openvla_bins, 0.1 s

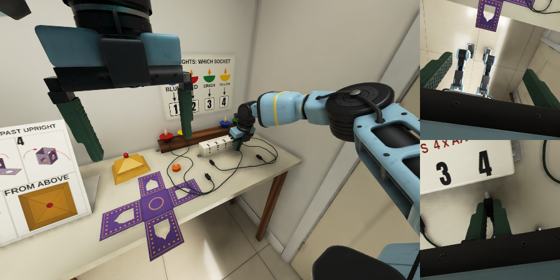R 134 36 698, -12 74 67, 87 -24 42, 12. L -91 -2 201, 0 86 50, 88 -24 42, 110. Base. Camera 1203, 0 -86 -50

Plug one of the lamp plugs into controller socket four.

128 129 129 129 127 127 1 128 128 128 128 128 128 255 128 128 128
